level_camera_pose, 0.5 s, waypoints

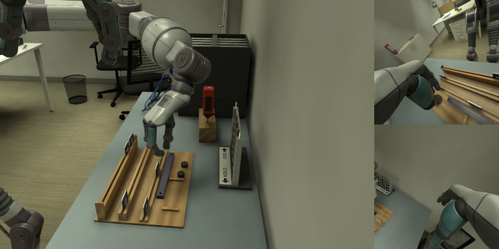R -170 93 397, 0 100 0, 100 0 -8, 119, tips 21 -14 152, 30 130 154, 6 130 155. L -75 472 746, 2 100 -1, 68 -1 74, 14, tips 21 -41 153, 30 -75 155, 5 -75 155. Base. Camera 1433, 0 47 88, 100 0 0
R457523349500600500600500492119t500500500i500500500m500500500 L481618436502600499568499574014t500500500i500500500m500500500 B500500500

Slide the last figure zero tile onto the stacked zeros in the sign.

L464626422501600500597499524014
